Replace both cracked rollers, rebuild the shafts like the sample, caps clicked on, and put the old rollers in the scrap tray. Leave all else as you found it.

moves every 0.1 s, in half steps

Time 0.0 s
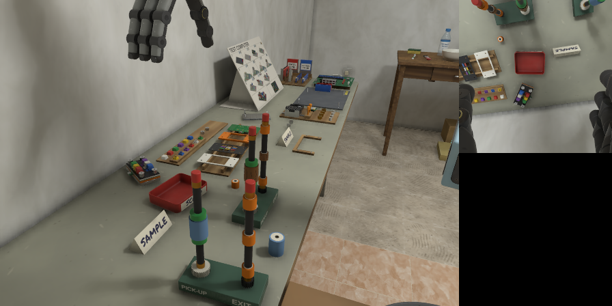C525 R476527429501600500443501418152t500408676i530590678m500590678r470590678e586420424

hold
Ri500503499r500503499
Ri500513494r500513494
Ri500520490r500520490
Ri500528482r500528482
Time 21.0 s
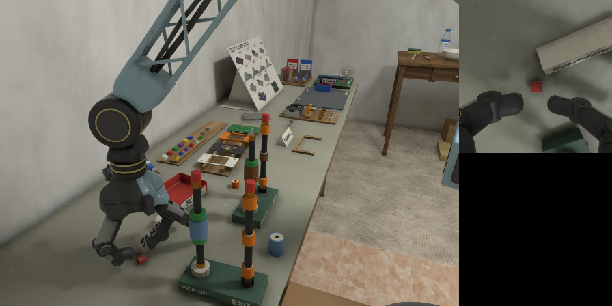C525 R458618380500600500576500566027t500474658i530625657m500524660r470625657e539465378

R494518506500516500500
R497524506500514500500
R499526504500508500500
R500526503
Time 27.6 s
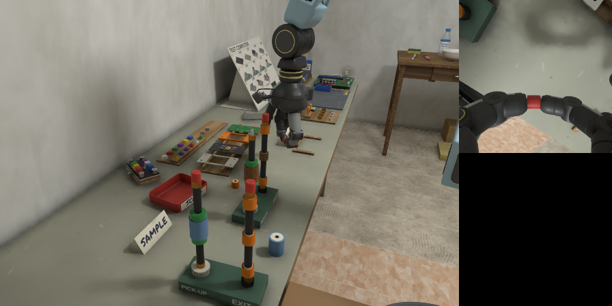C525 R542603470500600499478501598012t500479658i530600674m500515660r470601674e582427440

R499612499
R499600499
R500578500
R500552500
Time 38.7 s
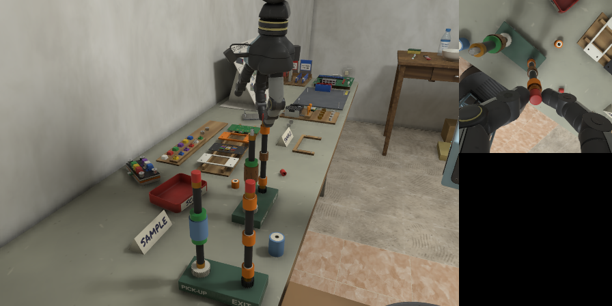C525 R523567437498600506474494596012t500481676i530624658m500516678r470624657e599412409

Rt500525487i500493506m500463478r500493506
Rt500524488i500492506m500464479r500492506
Rt500525488i500492506m500464479r500492506
Ri500492506m500464480r500492506
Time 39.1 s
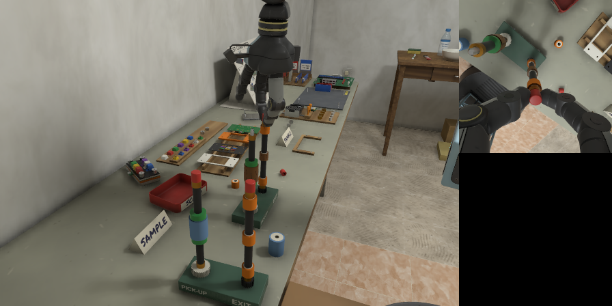C525 R523568437498600506474494596009t500483675i530614665m500515677r470615665e598412409

R500496500i500492505r500492505
R500486500i500492505r500492505
R500476500i500492505r500492505
Ri500492505r500492505
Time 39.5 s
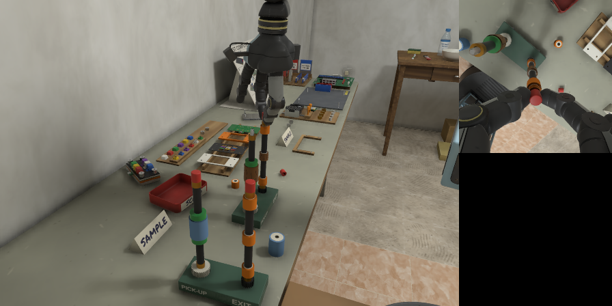C525 R523566437498600506474494596008t500483675i530605671m500514677r470605671e600412409

R501492501i500493504r500492504
hold
R500504500
Ri500498501r500497501
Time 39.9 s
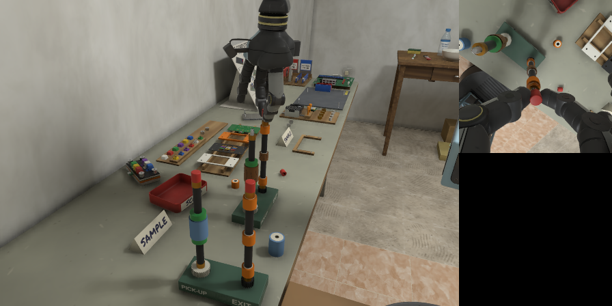C525 R523565437498600506474494596008t500483675i530599675m500514677r470597675e600412409

hold
hold
Rt500520491i500499500m500469484r500499501
Rt500517493m500473487
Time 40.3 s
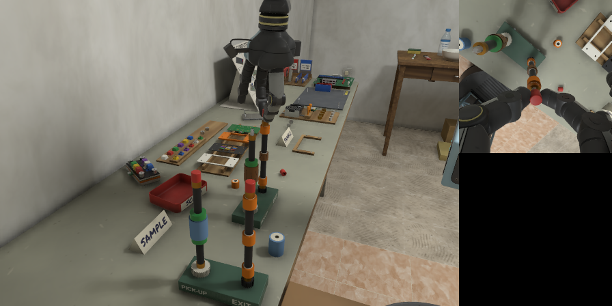C525 R523565437498600506474494596008t500483675i530597676m500515677r470595676e600412409

Rt500515494i500499500m500476489
Rt500514495i500498501m500478490
Rt500513495m500480491
Rt500512495m500481492
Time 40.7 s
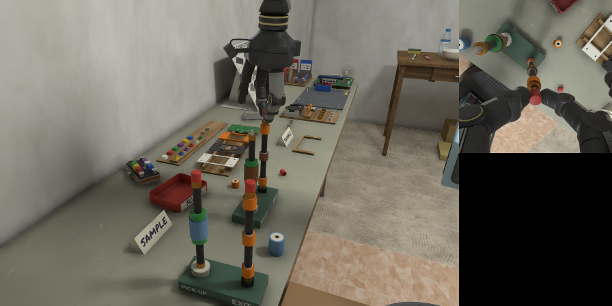C525 R523565437498600506474494596009t500482675i530595677m500515677r470595677e600412409

Ri500499500m500482492
R500492500t500511496m500483493
R500478500
R499458496
R494438489m500484493
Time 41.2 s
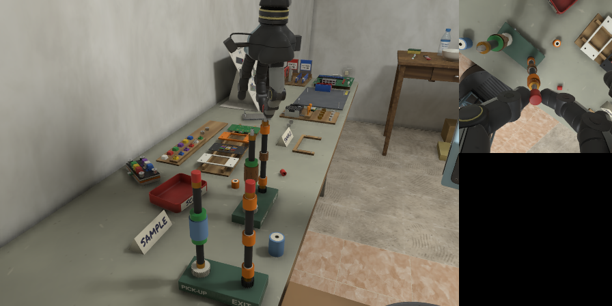C525 R523561437498600506474494596009t500482675i530594676m500515677r470595677e604411408

R484438471499498499500
R472458448499494499500
R461488428499490499500
R452510414499488499500
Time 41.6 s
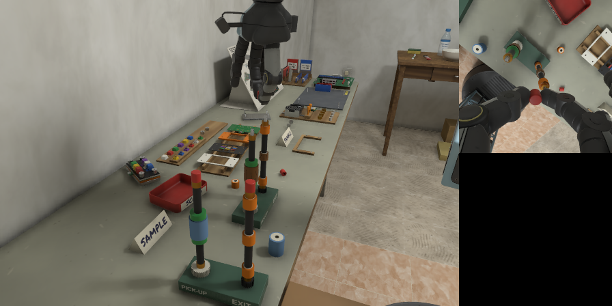C525 R518552428498600506471494595009t500482675i530594676m500515677r470595677e607409405

R449524409499488499500
R449532409497490500500
R452540412499490501500
R455548417499490501500
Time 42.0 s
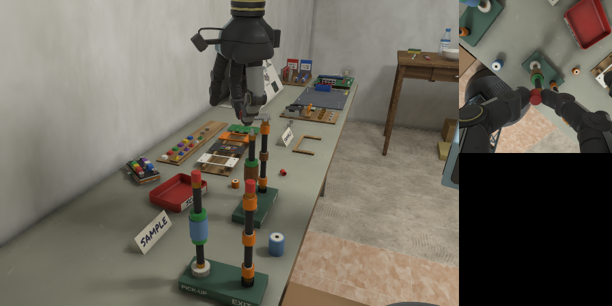C525 R508558410498600505463495593009t500482675i530594676m500515677r470595677e597413401

R459564424499490501500
R465578438497492500500
R475592454497494500500
R483600469
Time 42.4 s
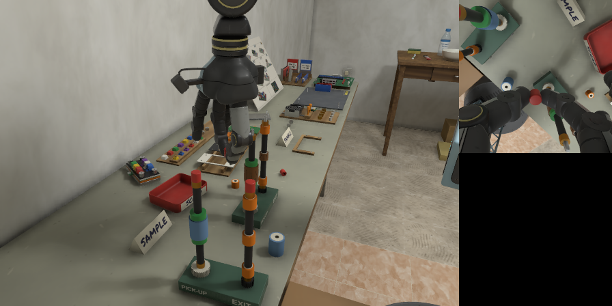C525 R501573396499600504458496591009t500482675i530594676m500515677r470595677e582420397

R490606482
R496608493
R500608500
R500608503e431556499
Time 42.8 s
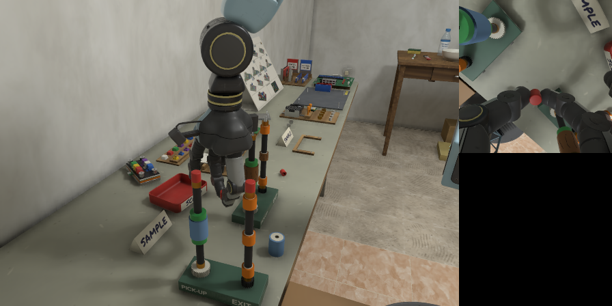C525 R499595394499600504457496590009t500482675i530594676m500515677r470595677e567431394

R500604503e434558499
R500598503e436560497
R501582501e449550495
R500558500e465538496
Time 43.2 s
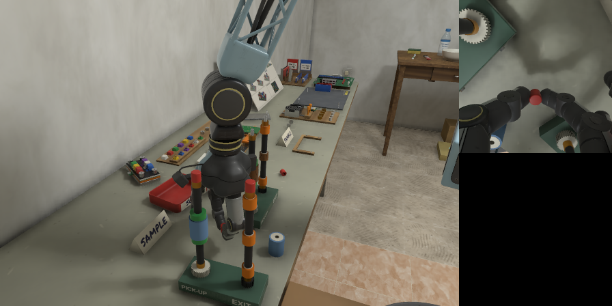C525 R499615394499600504458496590009t500482675i530594676m500515677r470595677e554443394

R500532500e480522497
R501512501e493508499
R501502501e499500499
hold
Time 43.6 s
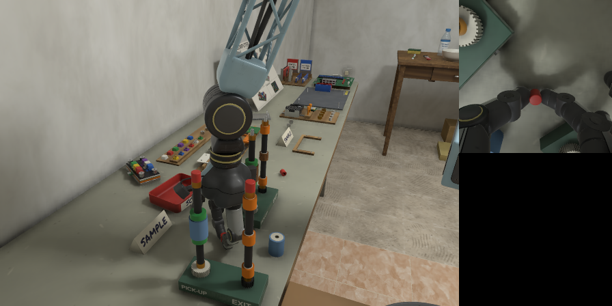C525 R499619394498600504458496590009t500482675i530594676m500515677r470595677e551445393

hold
R500502500
R501506501
R501508501
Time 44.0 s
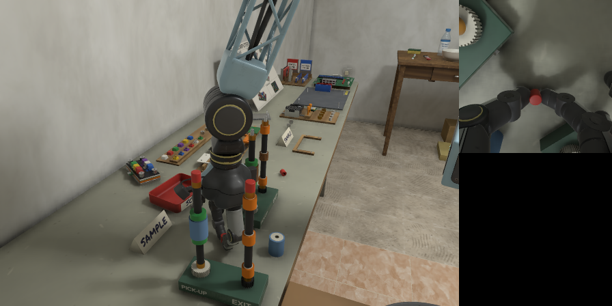C525 R499620394498600504458496590009t500482675i530594676m500515677r470595677e551446393

R501508501
hold
hold
Rt500505498m500492497
Rt500499500m500499500
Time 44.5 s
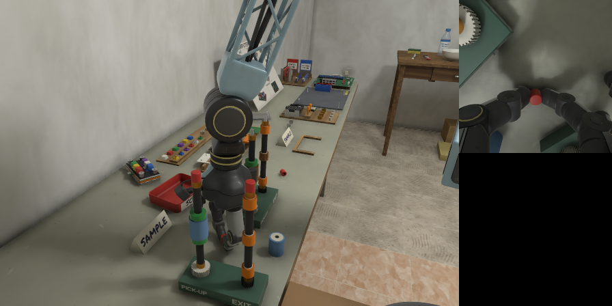C525 R499620394498600503458496590010t500482675i530594676m500515678r470595677e551446393

Rm500501500
Rt500499500
R501502499t500498500m500500499
Rm500500499
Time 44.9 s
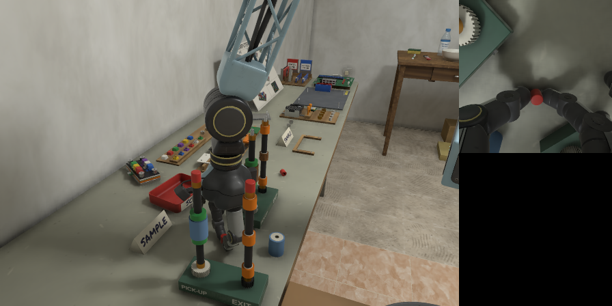C525 R499620394498600503458496590013t500482675i530594676m500518678r470595677e551446393

Rt500493500i500502499m500504499r500502499
Rt500488501i500515492m500509500r500516491
Rt500485501i500517491m500511500r500519489
Rt500485501i500517490m500507500r500519488
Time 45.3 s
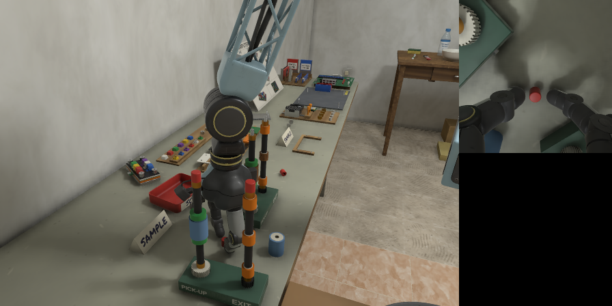C525 R499620394498600503458496590031t500473675i530608669m500526678r470610668e551446393

Rt500488501i500515489m500503500r500515489
Rt500491501i500513490r500512491
Ri500510492
hold
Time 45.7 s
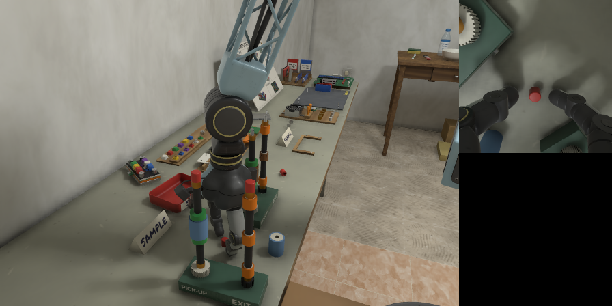C525 R499620394498600503458496590039t500466675i530622659m500528677r470624658e551446393

R500500500t500497502i500503498r500501499
R500496500t500498502
R500488500t500499502
R501476499t500502501r500502498
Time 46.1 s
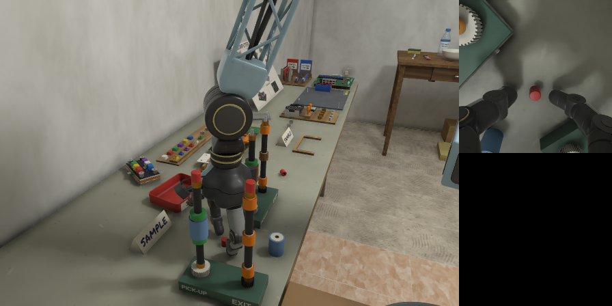C525 R499619394498600503458496590041t500464677i530625657m500528677r470623659e551446393

R500474500t500506499
hold
hold
hold
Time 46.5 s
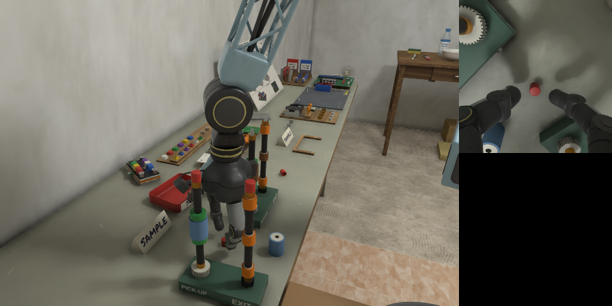C525 R499616394498600504458496590036t500469676i530625657m500528677r470623659e553443393

hold
R500494500t500502500r500502498
R500484500t500505500m500496501
R501462501t500505500
R501438501t500504500m500496500
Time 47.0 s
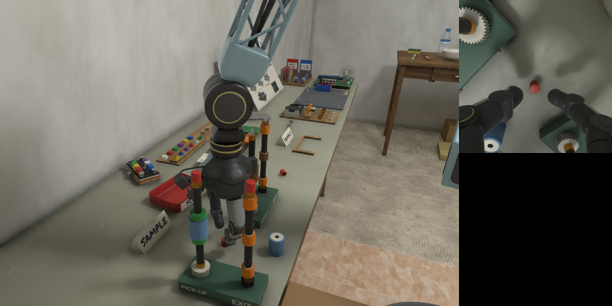C525 R499613394498600504458496590030t500473676i530625657m500526678r470622660e555441393

R500416500t500504499m500496499r500502498e555448509
R500402500t500501500m500499500r500503497e564444509
R501394501r500504496e569442509
R501392501e571446508
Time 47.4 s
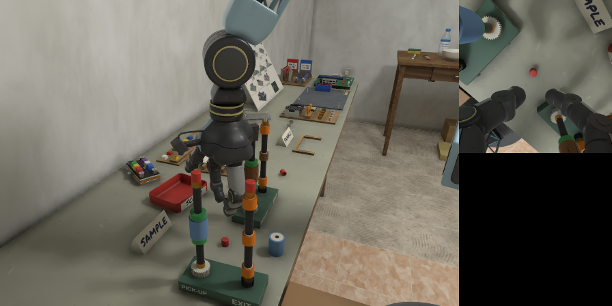C525 R499594394498600503458496591025t500475676i530625657m500523678r470621660e568430395

R501394499e568450508
R500396500r500503497e568456508
R501394501e565458508
R506398508501500499500e567462509
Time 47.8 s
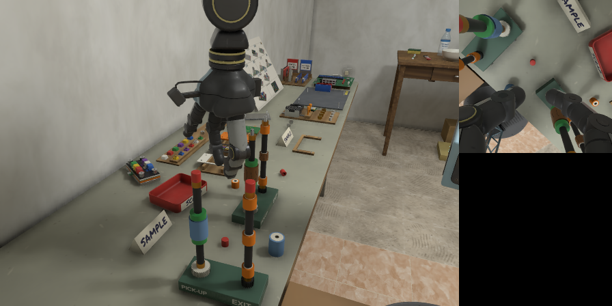C525 R499573394498600503458496591026t500475676i530625657m500524678r470621661e582420397

R517410525
R532428548r500503497
R545454569501500499500
R553478580503500500500
